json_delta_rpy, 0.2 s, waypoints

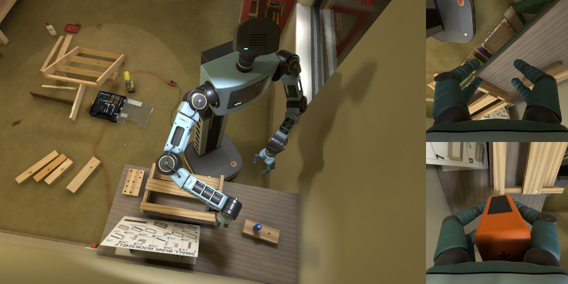R 497 -319 245, -3 -5 -100, -78 62 -1, 35, tips 19 -21 128, 19 30 130, -19 -2 121, -19 -12 127. L 373 18 190, 12 -15 -98, 99 11 10, 55, tips 19 35 131, 19 -36 131, -19 -36 131, -19 35 131. Base. Camera 555 -513 1441, -31 27 -91, 50 86 8

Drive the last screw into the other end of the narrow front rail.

{"right": {"position": {"x": -0.5, "y": -0.1, "z": -12.8}, "rotation": {"roll": 0.6, "pitch": 0.5, "yaw": 0.5}, "grip": 0.18, "thumb": {"thumb_x": -0.2, "thumb_y": 36.3, "thumb_z": -21.7}, "index": {"index_x": 0.0, "index_y": -59.6, "index_z": -46.2}, "middle": {"middle_x": 0.0, "middle_y": -24.0, "middle_z": -23.0}, "ring": {"ring_x": 0.0, "ring_y": 40.5, "ring_z": -37.2}}, "left": {"position": {"x": 1.3, "y": -0.8, "z": -0.5}, "rotation": {"roll": 0.1, "pitch": 0.2, "yaw": -0.1}, "thumb": {"thumb_x": 0.0, "thumb_y": 0.5, "thumb_z": -0.5}, "index": {"index_x": 0.0, "index_y": -0.5, "index_z": -0.1}, "middle": {"middle_x": 0.0, "middle_y": -0.2, "middle_z": 0.0}, "ring": {"ring_x": 0.0, "ring_y": 0.7, "ring_z": 0.0}}, "base": {"forward": 0.0, "left": 0.2, "turn_left": 0.0}}
